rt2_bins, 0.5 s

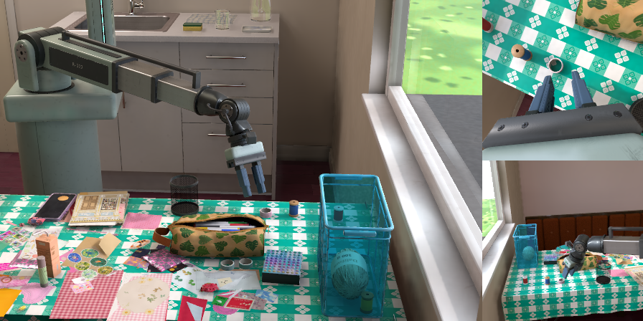R 623 615 61, 43 21 -88, 42 -91 -1, 33. Camera 2239 443 828, -92 8 -39, 8 100 0

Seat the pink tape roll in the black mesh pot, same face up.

0 128 128 128 128 129 128 186
